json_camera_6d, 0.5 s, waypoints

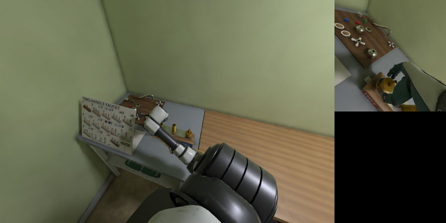R -50 88 774, 0 74 67, 8 -67 74, 47, tips 15 16 124, 24 78 126, 6 78 125, -10 40 64, -22 40 57. Base. Head -48 42. Camera 689, 0 -74 -67
{"arm": {"position": [-0.050, 0.088, 0.774], "rotation": [-0.997, -0.052, 0.058, 0.078, -0.670, 0.738], "gripper": 0.047, "thumb": [0.015, 0.016, 0.124], "index": [0.024, 0.078, 0.126], "middle": [0.006, 0.078, 0.125], "ring": [-0.010, 0.040, 0.064], "little": [-0.022, 0.040, 0.057]}, "base": [0.000, 0.000, 0.000], "head": [-0.837, 0.733]}

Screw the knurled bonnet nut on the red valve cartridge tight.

{"arm": {"position": [-0.051, 0.088, 0.775], "rotation": [-1.000, 0.019, -0.020, -0.027, -0.678, 0.735], "gripper": 0.047, "thumb": [0.015, 0.016, 0.124], "index": [0.024, 0.079, 0.126], "middle": [0.007, 0.078, 0.125], "ring": [-0.010, 0.039, 0.065], "little": [-0.022, 0.040, 0.059]}, "base": [0.000, 0.000, 0.000], "head": [-0.835, 0.733]}
